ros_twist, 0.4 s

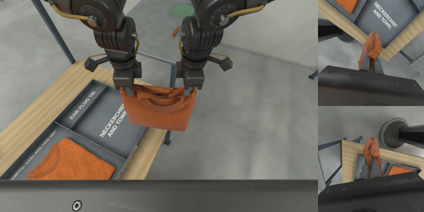R 441 -93 381, 0 0 -100, -100 -2 0, 7. L 442 93 381, 0 0 -100, 100 -1 0, 9. Base. Head 0 58. Camera 121 -1 797, 53 0 -85, 0 -100 0

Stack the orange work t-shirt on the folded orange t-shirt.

right_twist: {linear: {x: 0.001, y: 0.001, z: 0.000}, angular: {x: 0.00, y: 0.00, z: 0.00}}
right_gripper: {position: 0.006}
left_twist: {linear: {x: -0.003, y: 0.001, z: 0.001}, angular: {x: 0.00, y: 0.00, z: 0.00}}
left_gripper: {position: 0.005}
cmd_vel: {linear: {x: 0.000, y: 0.000}, angular: {z: 0.615}}
head: {pan: 0.00, tilt: 0.00}
